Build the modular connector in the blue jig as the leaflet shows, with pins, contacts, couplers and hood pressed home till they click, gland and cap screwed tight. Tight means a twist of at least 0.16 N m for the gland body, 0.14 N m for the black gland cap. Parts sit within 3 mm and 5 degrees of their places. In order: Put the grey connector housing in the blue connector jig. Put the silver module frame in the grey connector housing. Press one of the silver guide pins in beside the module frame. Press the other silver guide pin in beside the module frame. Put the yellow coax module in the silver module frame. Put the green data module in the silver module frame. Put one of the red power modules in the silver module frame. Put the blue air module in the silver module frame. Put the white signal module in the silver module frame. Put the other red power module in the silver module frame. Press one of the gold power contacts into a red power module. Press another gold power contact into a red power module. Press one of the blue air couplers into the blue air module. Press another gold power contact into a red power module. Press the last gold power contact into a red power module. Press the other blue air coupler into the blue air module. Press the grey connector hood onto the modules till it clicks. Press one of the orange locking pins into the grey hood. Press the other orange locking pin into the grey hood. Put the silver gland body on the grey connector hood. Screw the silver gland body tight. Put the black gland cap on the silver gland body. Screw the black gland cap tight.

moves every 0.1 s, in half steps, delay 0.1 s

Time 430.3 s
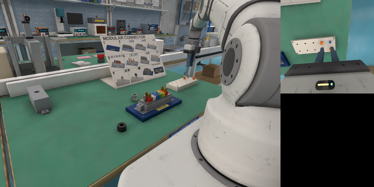C525 R580562489500600500575500566021e563492399

R500552502
R500538502
R500518502
hold
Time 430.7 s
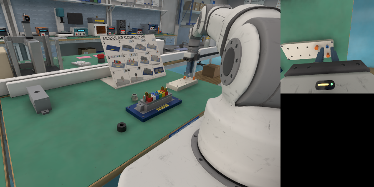C525 R581571490500600501575499566021e563497399

hold
R500500498
hold
hold
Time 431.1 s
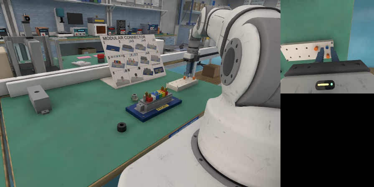C525 R580572490500600501575499566021e563497399

R500504500
R500510500
R500520498
R500526498
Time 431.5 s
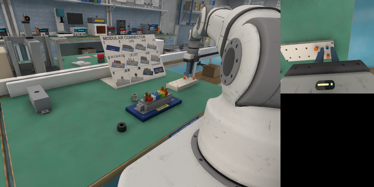C525 R580573490500600501575499566021e563498399

R502524500
R502516500
R500506500
hold
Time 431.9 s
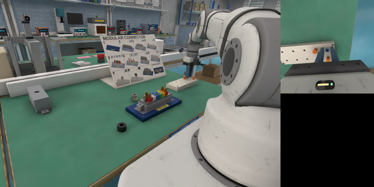C525 R581578490500600501575499566021e564500400

R500500500500500500478
hold
hold
hold
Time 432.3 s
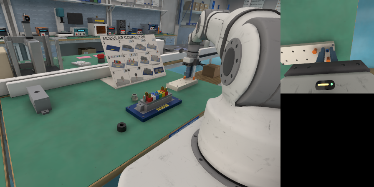C525 R581578490500600501575499566011e564500400

hold
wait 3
R500490500
R500478500
R500468500
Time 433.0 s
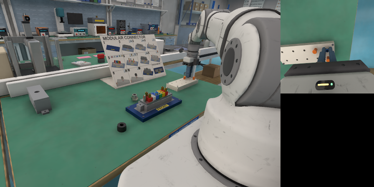C525 R581575490500600501575499566010e563499400

R500462500
R500444500
R497426497
R491414486
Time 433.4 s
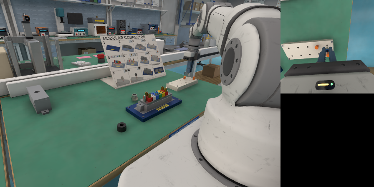C525 R580565489500600501575499566010e563492399

R480416472
R463440451
R449466431
R441486416
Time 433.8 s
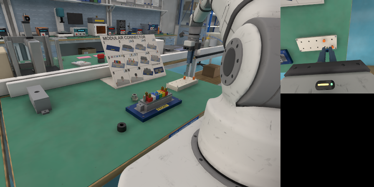C525 R573552480500600501575499566010e559468391

R438494411
R436498409
R436498409
R436498411
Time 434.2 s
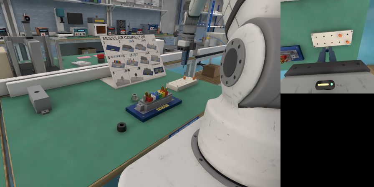C525 R560552462501600501575499566010e552449380

R436500411
R436500411
R436500409
R436498409
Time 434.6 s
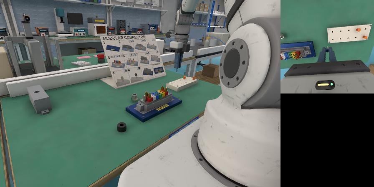C525 R547552444500600501575499566010e546437369

R436498411
R437498413
R436500411
R438500411500500502500
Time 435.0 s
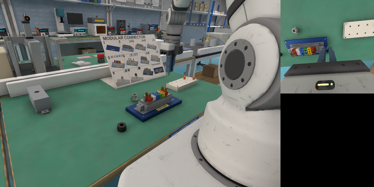C525 R533552426500600501575499566010e539428359

R439502413
R442504418
R445510424
R454526438
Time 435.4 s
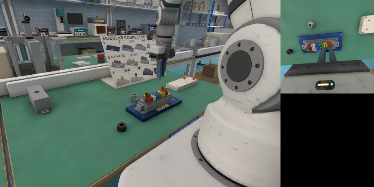C525 R520553409500600502575499566010e534423349

R468542454
R482544475
R494536491
R500520498
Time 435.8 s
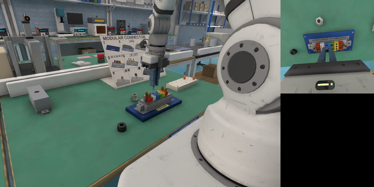C525 R516561403500600502575499566010e530425352

hold
hold
hold
R500502502
R500506502
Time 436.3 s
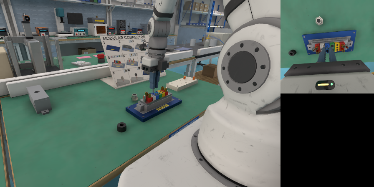C525 R516562403499600502575499566010e530426353

R500510500
R500510500
R500508500
hold
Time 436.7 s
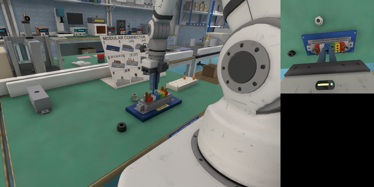C525 R516564403499600502575499566010e530427354

hold
hold
R500508500500500498500
R500514500
R500518500
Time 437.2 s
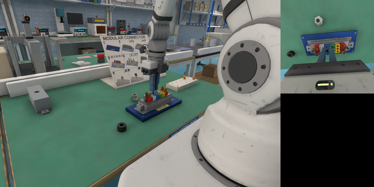C525 R516566403500600501575499566010e529428356

R500518500
R500516500
R500516500
hold
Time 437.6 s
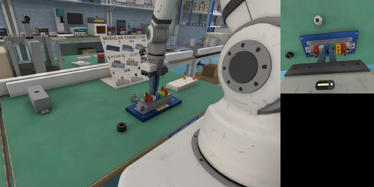C525 R516568403500600502575499566011e529429357

hold
R502508498
R502504498500500500510
R500504498498500500507
hold
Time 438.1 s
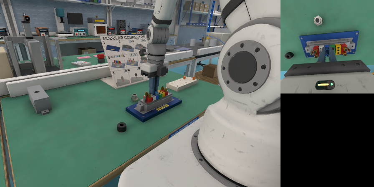C525 R516568403500600502575499566011e529429357

hold
R502496500
R502490500
R500480500
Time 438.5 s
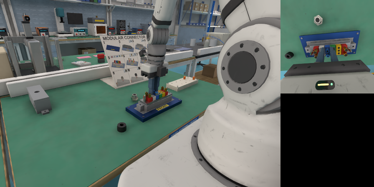C525 R516568403500600501575499566017e529429357

R498468500
R492460502502500500540
R465460499500500500540
R434466498500500500540
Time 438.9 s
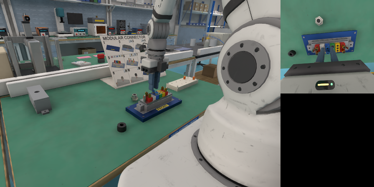C525 R515561403500600502575499566023e529425352

R407476497500500500539
R397488497
R395496498
R395500498
